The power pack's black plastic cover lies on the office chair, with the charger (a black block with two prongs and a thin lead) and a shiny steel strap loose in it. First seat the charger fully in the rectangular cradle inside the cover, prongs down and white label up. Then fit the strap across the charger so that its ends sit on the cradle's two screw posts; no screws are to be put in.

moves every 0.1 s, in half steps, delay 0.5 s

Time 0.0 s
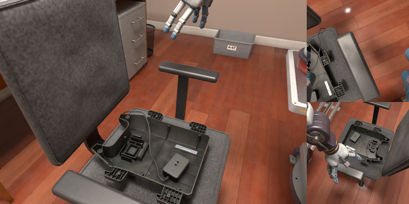C538 R530567442477594524573500568126t518426647i518574647m482574647r482426647e600434407

hold
B500505500
B500518500
B500534500
B500547500
B500553500
B500550500
B500539500
B500521500
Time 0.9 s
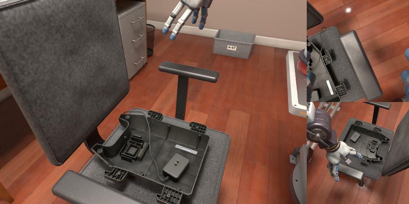C538 R528567438477594524573500568126t518426647i518574647m482574647r482426647e599434404

hold
hold
hold
hold
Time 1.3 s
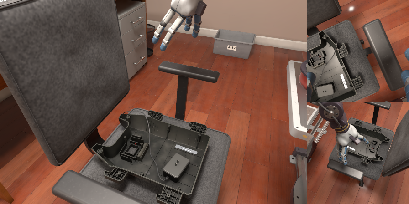C538 R519567419477594524573500568126t518426647i518574647m482574647r482426647e590434386

hold
hold
R492510482494496501500t500503500i500497500m500497500r500503500
R484520459488490503500t500507500i500493500m500493500r500507500
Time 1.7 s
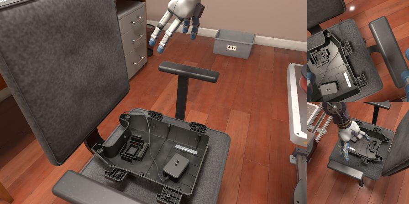C538 R518567416477594524573500568126t518426647i518574647m482574647r482426647e588434381

R474532437485486505500t500510500i500490500m500490500r500510500
R470540422484484509500t500511500i500490500m500490500r500510500
R466548412487484510500t500509500i500490500m500490500r500510500
R469550409489484509500t500506500i500496500m500496500r500504500
R470556408493484510500i500496500m500496500r500504500
